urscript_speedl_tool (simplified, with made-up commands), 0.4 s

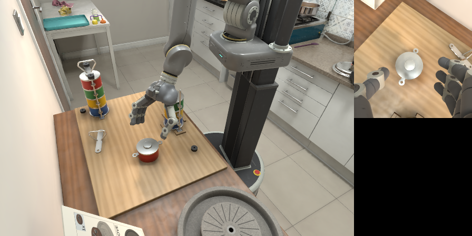R -90 559 618, -35 85 -39, -84 -10 54, 98, tips 0 -62 176, 30 59 179, 0 59 178, -30 60 178. Base. Camera 701, 1 64 77, 100 -1 0

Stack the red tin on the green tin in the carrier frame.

speedl(in_tool([0.007, -0.011, 0.063, 0.08, -0.50, 0.13]), a=5)
rq_move(90)
set_thumb([0.000, 0.000, 0.000])
set_index([0.000, 0.000, 0.000])
set_middle([0.000, 0.000, 0.000])
set_ring([0.000, 0.000, 0.000])
set_base([0.000, 0.000, 0.000])
